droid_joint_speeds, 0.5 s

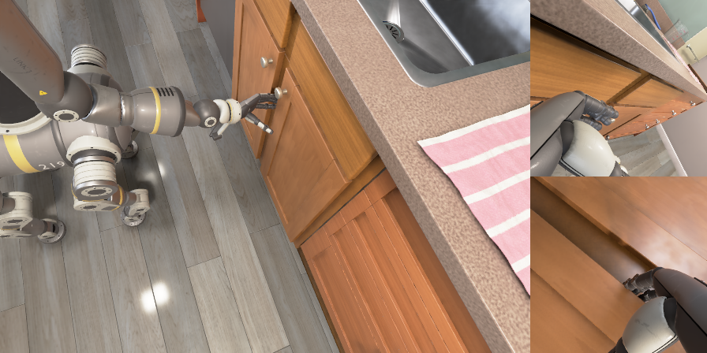R joints 27 -4 -3 68 161 -9 104, 670 -148 560, 84 -50 -21, 47 87 -16, 81, tips 13 -11 103, 18 98 100, 3 99 103, -11 97 100, -23 88 85. L joints 26 31 -5 119 89 -62 45, 537 88 853, -29 -95 -14, -92 23 32, 81, tips 13 10 103, 18 -89 104, 3 -89 105, -11 -90 102, -24 -88 86. Torso joints 140. Camera 426 -619 1299, 21 37 -91, 96 -25 12

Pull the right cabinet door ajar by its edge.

[-0.08, 0.00, -0.02, 0.08, 0.00, 0.00, 0.01, 0.06, 0.000, 0.000, 0.000, 0.000, -0.005, 0.001, 0.000, -0.010, -0.003, 0.001, -0.011, 0.000, 0.000, -0.003, 0.001, 0.00, 0.00, 0.00, 0.00, 0.00, 0.00, 0.00, 0.00, 0.000, 0.000, 0.000, 0.000, 0.000, 0.000, 0.000, 0.000, 0.000, 0.000, 0.000, 0.000, 0.000, 0.000, 0.000, 0.000]
